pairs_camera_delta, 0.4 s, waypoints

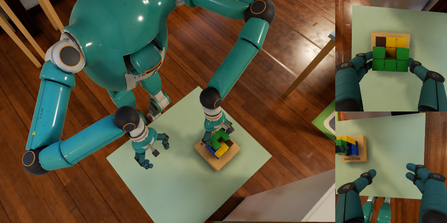R -37 152 852, 32 56 76, -73 66 -18, 66, tips 0 -42 145, 12 41 146, -12 41 147. L 196 103 959, 24 63 74, -76 60 -26, 69, tips 0 42 146, 12 -44 147, -12 -44 146. Base. Camera 1798, -2 -41 -91

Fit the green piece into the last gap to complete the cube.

R: position x=+0 y=+0 z=+0 grip=+1 thumb thumb_x=+0 thumb_y=+0 thumb_z=+0 index index_x=+0 index_y=+0 index_z=+0 middle middle_x=+0 middle_y=+0 middle_z=+0 | L: position x=+0 y=+2 z=+4 grip=-15 thumb thumb_x=+0 thumb_y=-24 thumb_z=-4 index index_x=+0 index_y=+19 index_z=-2 middle middle_x=+0 middle_y=+20 middle_z=-2
